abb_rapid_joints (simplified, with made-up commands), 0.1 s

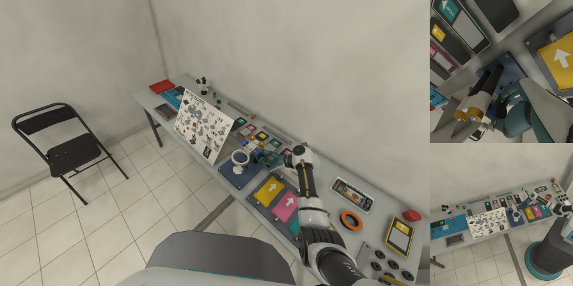R joints 21 14 76 61 -77 112, 563 -169 146, 46 89 -2, -1 -1 -100, 23, tips 16 26 124, 23 64 125, 6 65 125, -10 43 56, -22 42 51. Torso joints 444. Base. Camera 67 2 783, 65 7 -76, 10 -99 0
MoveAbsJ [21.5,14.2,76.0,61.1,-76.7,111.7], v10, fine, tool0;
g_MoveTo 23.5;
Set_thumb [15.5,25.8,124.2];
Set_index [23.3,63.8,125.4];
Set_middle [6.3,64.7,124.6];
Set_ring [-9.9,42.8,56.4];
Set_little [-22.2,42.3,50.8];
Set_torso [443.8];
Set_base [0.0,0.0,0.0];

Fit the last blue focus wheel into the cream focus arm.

MoveAbsJ [21.3,14.3,76.3,61.3,-76.6,111.8], v20, fine, tool0;
g_MoveTo 10.1;
Set_thumb [14.5,25.8,124.2];
Set_index [23.3,62.8,125.4];
Set_middle [6.3,63.7,124.6];
Set_ring [-10.0,42.9,56.3];
Set_little [-21.9,42.3,50.7];
Set_base [0.1,0.1,0.0];
